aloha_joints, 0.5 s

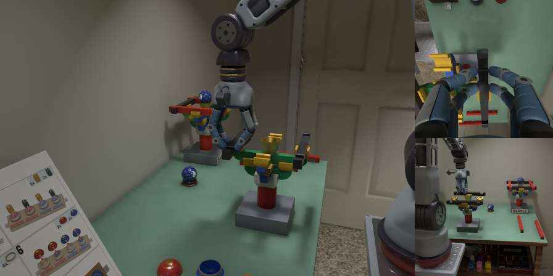R joints 7 7 120 -1 53 -7, 716 -53 996, 0 -1 -100, 100 1 0, 17, tips 18 -17 145, 18 16 145, -18 16 145, -18 -17 145. Torso joints 345. Base. Camera 494 672 1263, 35 -88 -32, -93 -36 -2
[0.124, 0.119, 2.096, -0.011, 0.924, -0.125, 0.14, 0.018, -0.017, 0.145, 0.018, 0.016, 0.145, -0.018, 0.016, 0.145, -0.018, -0.017, 0.145, 0.345, 0.000, 0.000, 0.000]

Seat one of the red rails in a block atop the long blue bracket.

[0.124, 0.119, 2.096, -0.011, 0.924, -0.125, 0.23, 0.018, -0.023, 0.147, 0.018, 0.023, 0.147, -0.018, 0.023, 0.146, -0.018, -0.022, 0.146, 0.345, 0.000, 0.000, 0.000]
